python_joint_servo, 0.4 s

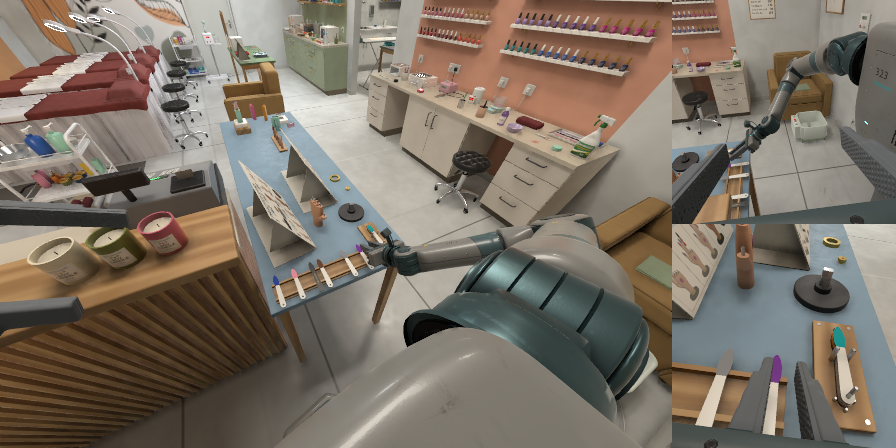R joints -10 70 -37 120 -15 -50 -86, 488 -483 77, 77 -16 -62, -21 -98 0, 25. L joints 55 35 -18 125 -55 82 -15, 399 76 576, -31 -88 -35, -95 29 10, 128. Torso joints 854. Base. Camera 118 -50 780, 55 -42 -72, -60 -80 0
right.servo_j([-0.171, 1.229, -0.647, 2.103, -0.269, -0.877, -1.509])
right.gripper.move(0.025)
left.servo_j([0.964, 0.608, -0.321, 2.175, -0.951, 1.439, -0.259])
left.gripper.move(0.128)
torso.move(0.854)
base.move(0.000, 0.000, 0.000)

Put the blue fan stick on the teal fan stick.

right.servo_j([-0.061, 0.956, -0.732, 2.212, -0.300, -1.152, -1.730])
